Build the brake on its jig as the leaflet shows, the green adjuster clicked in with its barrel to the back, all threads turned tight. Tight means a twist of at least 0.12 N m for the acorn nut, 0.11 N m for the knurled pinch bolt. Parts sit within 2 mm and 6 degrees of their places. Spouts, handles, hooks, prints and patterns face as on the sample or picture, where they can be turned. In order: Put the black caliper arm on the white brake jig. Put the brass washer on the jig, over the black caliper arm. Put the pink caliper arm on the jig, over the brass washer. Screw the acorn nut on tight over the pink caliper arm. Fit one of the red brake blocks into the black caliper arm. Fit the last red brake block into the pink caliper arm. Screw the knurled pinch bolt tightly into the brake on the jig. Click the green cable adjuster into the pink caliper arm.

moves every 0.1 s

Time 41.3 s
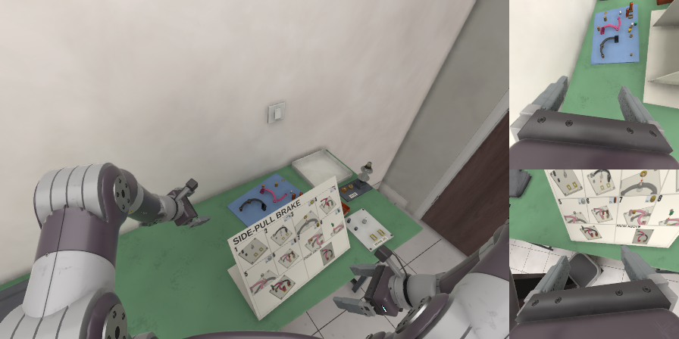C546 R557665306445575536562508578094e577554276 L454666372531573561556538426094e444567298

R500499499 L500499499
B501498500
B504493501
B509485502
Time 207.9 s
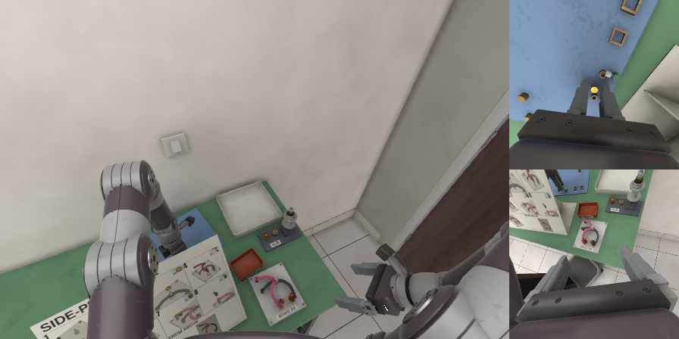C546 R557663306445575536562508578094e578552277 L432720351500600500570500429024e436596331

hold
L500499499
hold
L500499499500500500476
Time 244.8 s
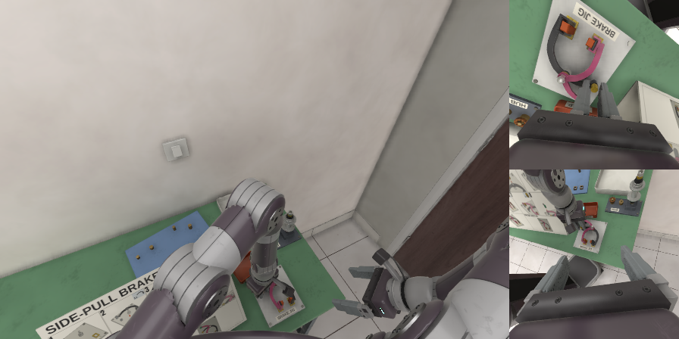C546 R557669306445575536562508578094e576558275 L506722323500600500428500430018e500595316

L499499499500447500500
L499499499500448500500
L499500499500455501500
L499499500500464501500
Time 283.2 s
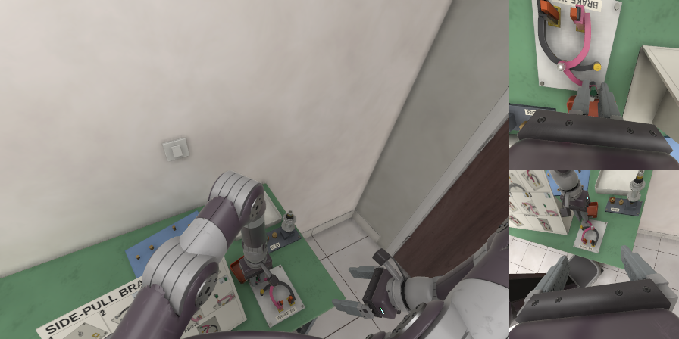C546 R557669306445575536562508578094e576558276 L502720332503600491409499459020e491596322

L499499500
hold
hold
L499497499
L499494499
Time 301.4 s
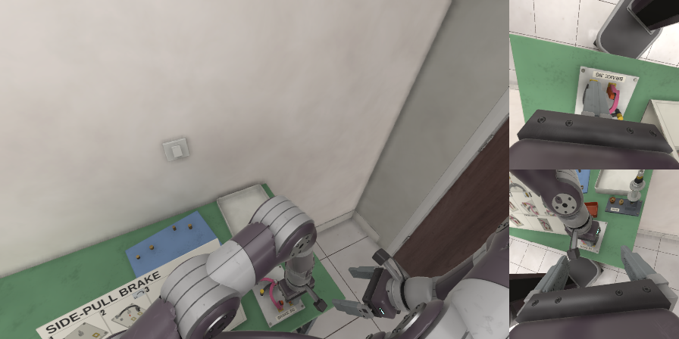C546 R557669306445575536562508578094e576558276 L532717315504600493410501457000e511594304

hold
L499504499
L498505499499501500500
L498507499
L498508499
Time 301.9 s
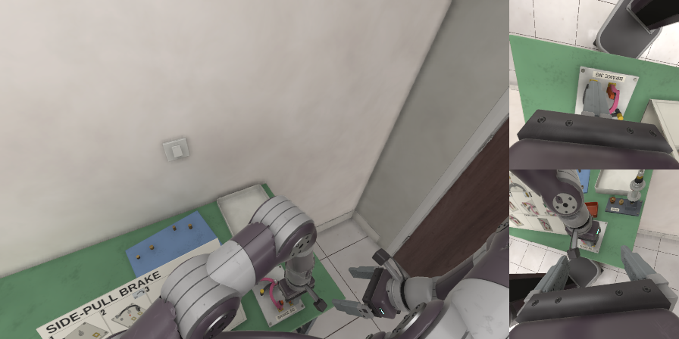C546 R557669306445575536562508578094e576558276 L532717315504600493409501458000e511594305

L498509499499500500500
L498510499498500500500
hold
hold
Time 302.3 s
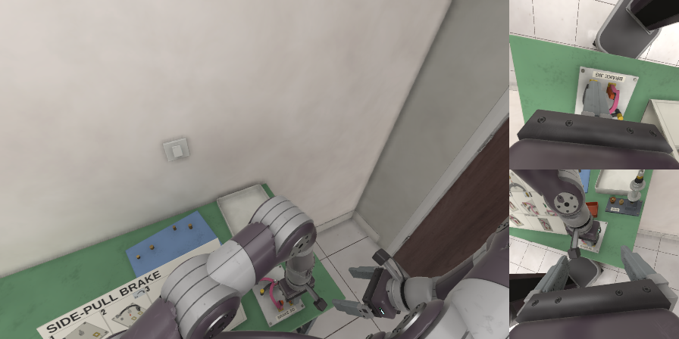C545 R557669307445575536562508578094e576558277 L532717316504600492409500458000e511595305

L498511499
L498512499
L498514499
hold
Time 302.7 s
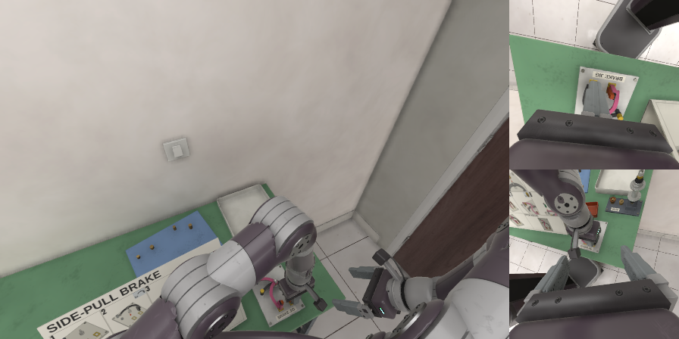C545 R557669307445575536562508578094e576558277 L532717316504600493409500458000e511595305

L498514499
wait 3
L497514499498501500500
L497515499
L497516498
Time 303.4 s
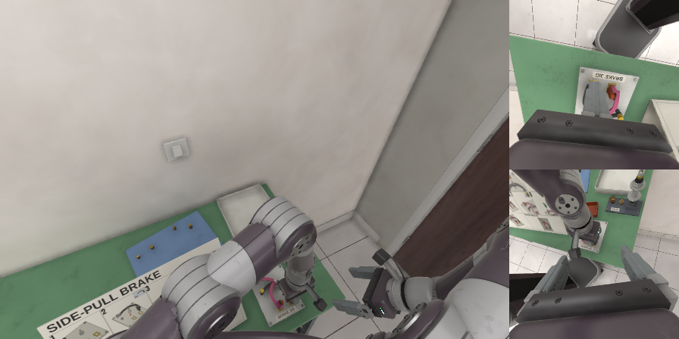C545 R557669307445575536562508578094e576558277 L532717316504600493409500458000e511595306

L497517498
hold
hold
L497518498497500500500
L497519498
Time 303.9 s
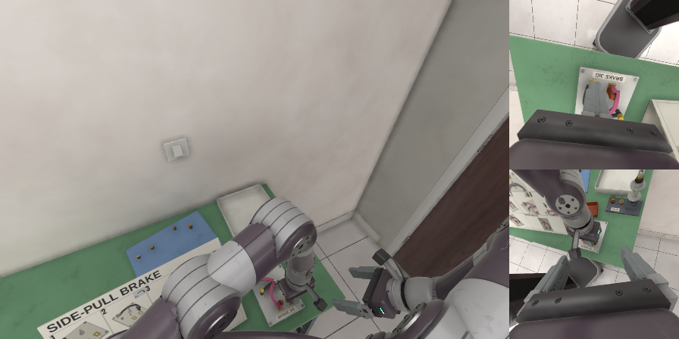C545 R557669307445575536562508578094e576558277 L532717316503600492409500458000e511595306

L497519498497500500500
hold
hold
L497514498
L497507498
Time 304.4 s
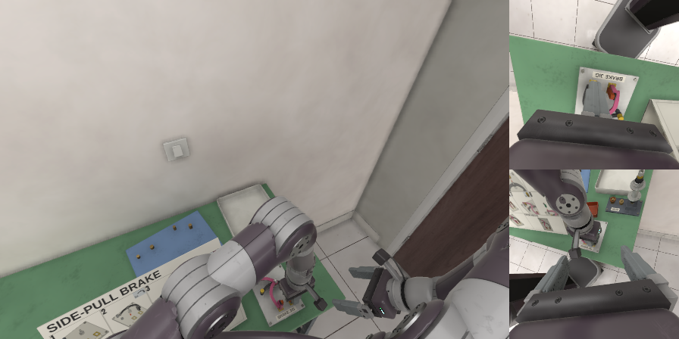C545 R557669307445575536562508578094e576558277 L532717316503600492409499458000e511595305

L498496498
L499484499498499500500
L499476500
L497477501500499499510
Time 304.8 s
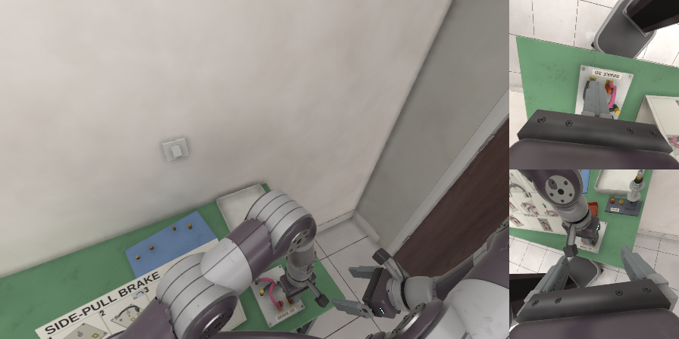C546 R556668306445575536562508578094e575558275 L531710315503599490410499457000e509590303

L493487505501497500500
L489497512502494501517
L482502521503491502500
L476503527503489503500
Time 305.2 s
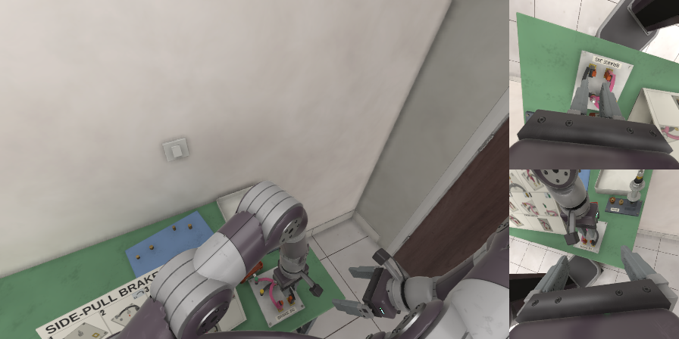C546 R556669306445575536562508578094e575558276 L526709322502600493414499448023e505587306

L476502527503488503500
L480502523504490502500
L486505515503493502500
L492509507
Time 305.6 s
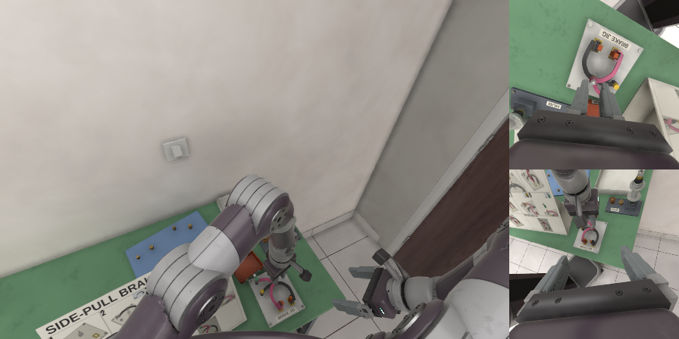C546 R557669306445575536562508578094e576558275 L519711330500600497422498437023e501589312

L496510502501499501500
L499508500501499500500
L499506499
L499504499
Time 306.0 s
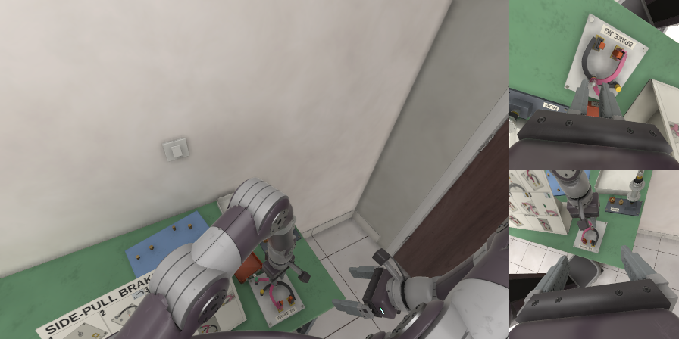C546 R557669306445575536562508578094e576558275 L518714331500600498423498437023e501592313

L499502499
hold
hold
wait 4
L499505500501501500500
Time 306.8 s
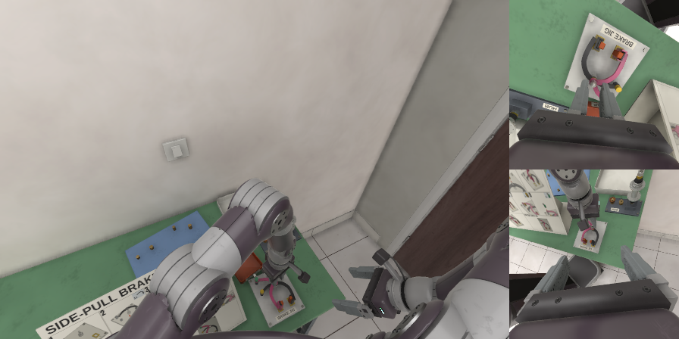C546 R557669306445575536562508578094e576558276 L518715331500600498422498437023e501593313

L498511501502501500500
L498513500
L498512499
L499507499
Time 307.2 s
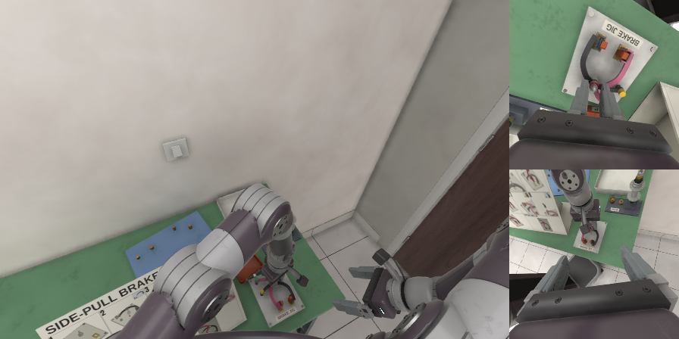C546 R557669306445575536562508578094e576558275 L518720331499600499422499437023e502597314

hold
hold
hold
L499499500501500500477
hold
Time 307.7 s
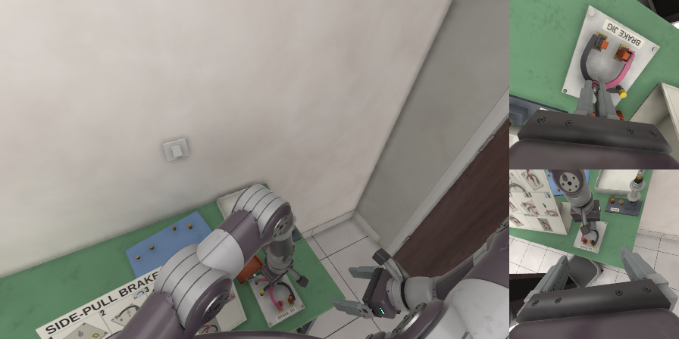C546 R557669306445575536562508578094e576558276 L518720331500600500422500437011e502598314

L499499499
L499499499500500499500
hold
L499499499500500500500
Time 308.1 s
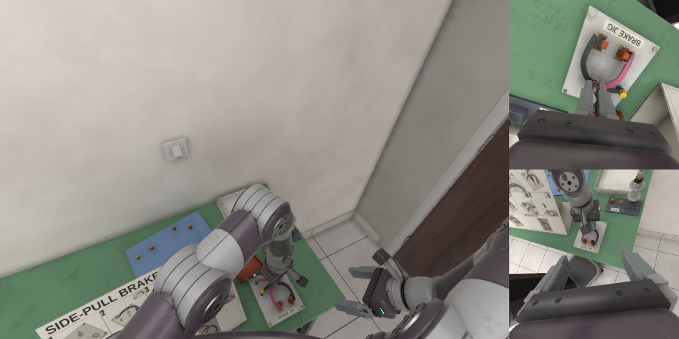C546 R557669306445575536562508578094e576558275 L518720331500600500422500437011e502597314

hold
hold
L499499499500506500500
L499499499500513500500
L499499499500516500500
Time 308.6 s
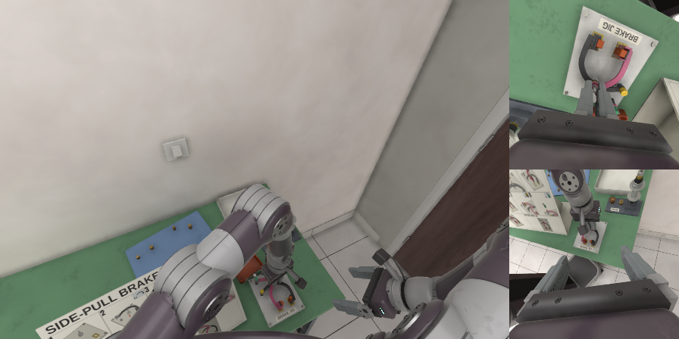C546 R557669306445575536562508578094e576558275 L518720331500600500416500446011e502598314

L499499499500515500500
L499499499500510500500
L499499499500505500500
hold
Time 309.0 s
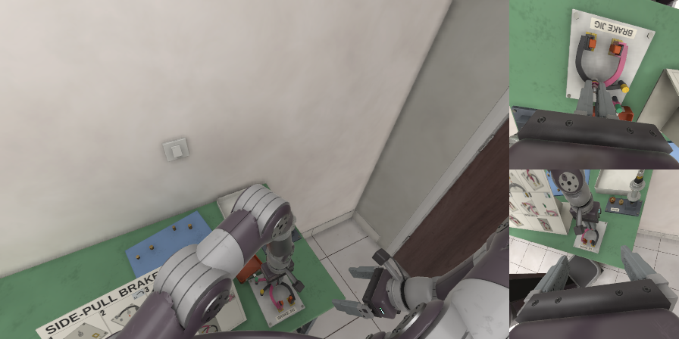C546 R557669306445575536562508578094e576558275 L518720331500600500411500455011e502598314

hold
L499499499500501500510
L499499499500501500508
hold
hold
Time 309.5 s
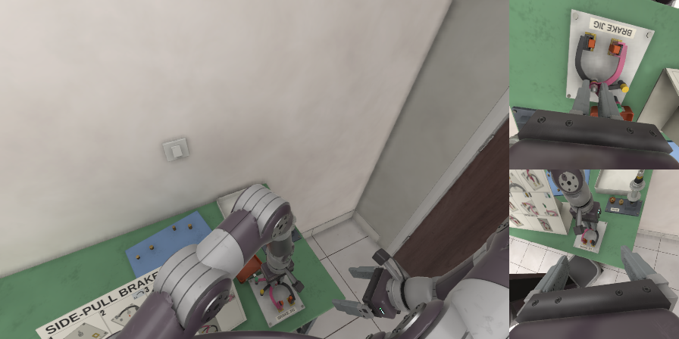C546 R557669306445575536562508578094e576558276 L518720331500600500410500456019e502597314

hold
hold
L499494500
L499487500500499500503
L499476499
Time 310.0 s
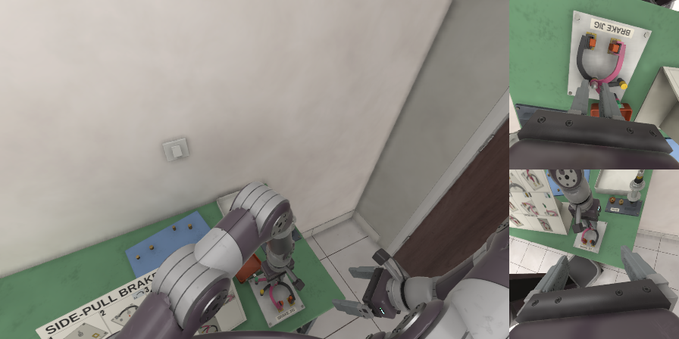C546 R557669306445575536562508578094e576558275 L518717331500600500411500455022e502595313

L499467499500500500522
L500464499
L499465499500500500540
L499473499500500500540
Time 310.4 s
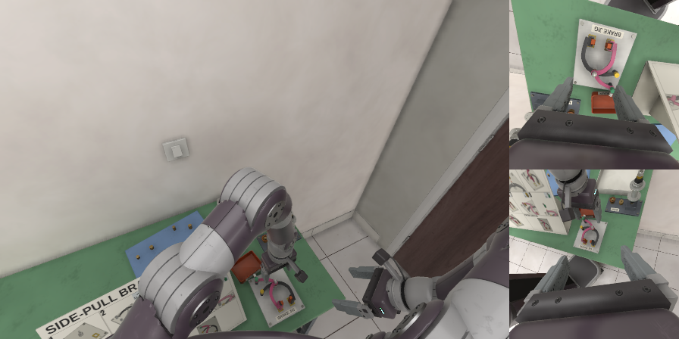C546 R557669306445575536562508578094e576558276 L518702331500600501410501456085e499583310

L499484499499500500515
L499493499
L499497500
hold
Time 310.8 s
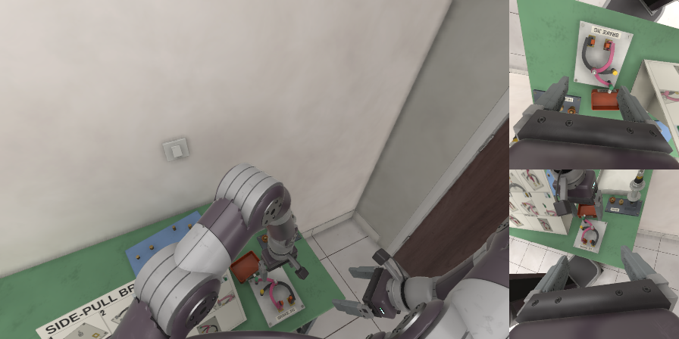C546 R557669306445575536562508578094e576558276 L518699332500600500410500456090e498579309

hold
hold
hold
hold
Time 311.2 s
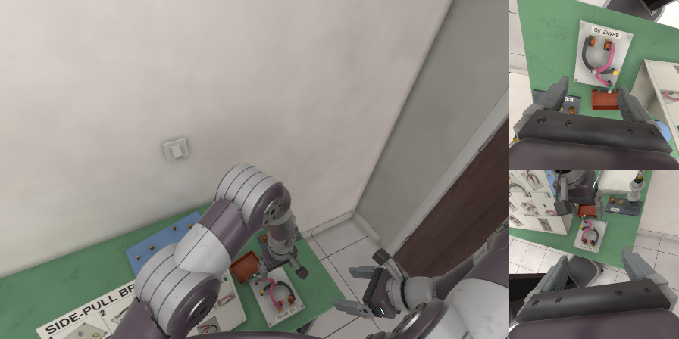C546 R557669306445575536562508578094e576558276 L518699332500600500410500456090e498579309

hold
hold
hold
hold
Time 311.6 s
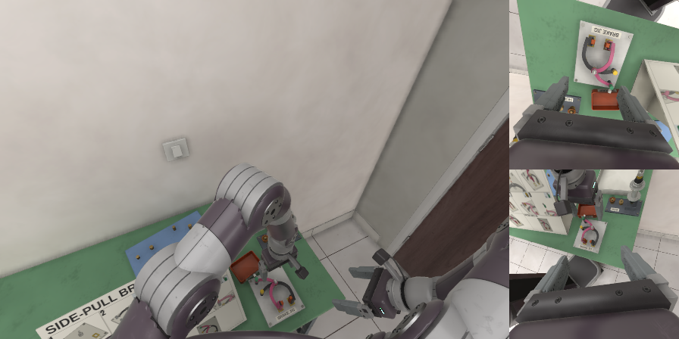C546 R557669306445575536562508578094e576558276 L518699332500600500410500456090e498579309

done
